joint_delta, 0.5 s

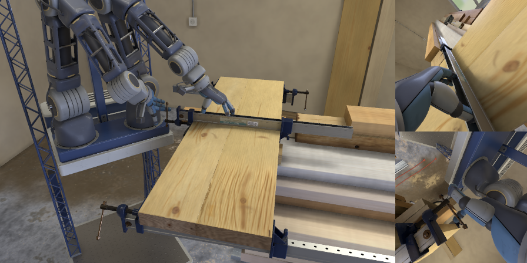R joints -15 8 10 134 63 66 124, 426 156 1192, 15 91 -37, -90 -2 -43, 2, tips 72 60 67, 18 44 101, 3 104 102, -12 102 97. L joints -81 17 -103 138 -6 13 37, 550 266 1171, 1 1 -100, -67 -75 -2, 81, tips 13 10 103, 18 -86 105, 3 -86 105, -11 -86 102. Torso joints 657. Camera 1314 -236 1635, -76 43 -49, 50 87 -1

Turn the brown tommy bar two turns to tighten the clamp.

R536539470480461525462498t500500500i498492496m500500500r500500500 L522508523511500483505488t500493501i500503501m501499500r500500500 T499
